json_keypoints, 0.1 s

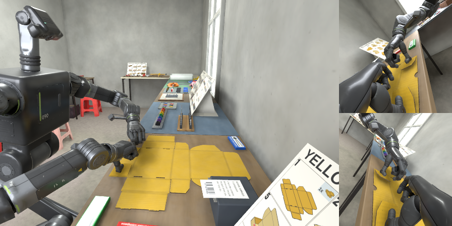R 417 -54 22, 16 43 -89, 31 84 46, 26, tips 19 18 107, 16 75 107, 6 44 75, -10 40 66, -21 39 60. L 418 41 23, 15 -42 -89, -30 84 -45, 25, tips 18 -19 107, 16 -75 107, 6 -44 75, -10 -40 66, -21 -39 60. Base. Camera 631 -732 421, -7 96 -28, 100 7 0
{"right": {"points": [398.3, -105.2, 128.5, 410.0, -72.9, 11.2, 423.9, -34.7, 32.0], "thumb": [18.5, 18.5, 107.0], "index": [16.4, 74.8, 107.3], "middle": [5.8, 43.5, 74.5], "ring": [-9.7, 40.4, 66.1], "little": [-21.4, 39.0, 59.6]}, "left": {"points": [399.3, 91.9, 130.1, 410.8, 60.2, 12.7, 424.3, 22.0, 33.1], "thumb": [17.9, -18.7, 106.7], "index": [16.5, -74.5, 107.3], "middle": [6.0, -43.5, 74.5], "ring": [-9.6, -40.4, 66.2], "little": [-21.5, -38.9, 59.9]}, "base": [0.0, 0.0, 0.000]}

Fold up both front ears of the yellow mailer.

{"right": {"points": [400.7, -104.3, 142.6, 410.9, -75.1, 24.4, 425.3, -35.9, 44.4], "thumb": [18.5, 18.5, 106.0], "index": [16.3, 74.1, 107.5], "middle": [6.3, 43.5, 74.4], "ring": [-9.8, 40.5, 65.2], "little": [-21.0, 39.0, 59.0]}, "left": {"points": [401.5, 90.7, 144.2, 411.6, 61.8, 25.9, 425.5, 22.8, 45.5], "thumb": [17.8, -18.2, 106.9], "index": [16.4, -74.3, 107.3], "middle": [6.5, -43.5, 74.4], "ring": [-9.7, -40.7, 66.3], "little": [-20.5, -38.9, 59.9]}, "base": [0.0, -0.2, 0.000]}
